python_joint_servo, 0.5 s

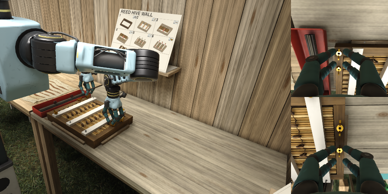R joints 84 48 -117 115 -108 64 -19, 382 -175 86, 0 0 -100, 1 -100 0, 15, tips 19 -16 131, 19 16 131, -19 15 131, -19 -15 131. L joints 81 35 -108 84 -96 66 -38, 503 177 86, 0 0 -100, 2 -100 0, 15, tips 19 15 131, 19 -15 131, -19 -15 131, -19 16 131. Torso joints 814. Base. Camera -219 -768 633, 74 50 -44, 59 -81 7
right.servo_j([1.470, 0.837, -2.036, 2.004, -1.884, 1.116, -0.325])
right.gripper.move(0.015)
right.move_thumb(0.019, -0.016, 0.131)
right.move_index(0.019, 0.016, 0.131)
right.move_middle(-0.019, 0.015, 0.131)
right.move_ring(-0.019, -0.015, 0.131)
left.servo_j([1.407, 0.617, -1.886, 1.460, -1.668, 1.154, -0.667])
left.gripper.move(0.015)
left.move_thumb(0.019, 0.015, 0.131)
left.move_index(0.019, -0.015, 0.131)
left.move_middle(-0.019, -0.015, 0.131)
left.move_ring(-0.019, 0.016, 0.131)
torso.move(0.814)
base.move(0.000, 0.000, 0.000)

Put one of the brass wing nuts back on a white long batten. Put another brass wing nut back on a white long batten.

right.servo_j([1.420, 0.814, -2.046, 1.960, -1.928, 1.078, -0.269])
right.move_index(0.019, 0.017, 0.131)
right.move_middle(-0.019, 0.016, 0.131)
right.move_ring(-0.019, -0.016, 0.131)
left.servo_j([1.368, 0.597, -1.896, 1.415, -1.682, 1.118, -0.724])
left.move_thumb(0.019, 0.016, 0.131)
left.move_index(0.019, -0.016, 0.131)
left.move_ring(-0.019, 0.015, 0.131)
